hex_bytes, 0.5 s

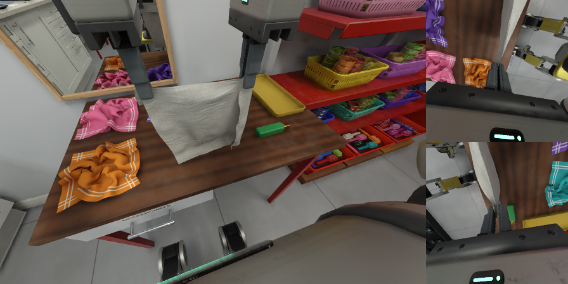R 64 130 264, 0 100 0, -30 0 95, 8. L -109 120 209, -1 100 1, 30 1 -95, 2. Base. Head -17 50. Camera 1100, 0 77 64, 100 0 0

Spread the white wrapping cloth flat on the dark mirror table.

7FC8037F08017FD7EBEF77FC8167F47ED8047E7FFF800800800800800
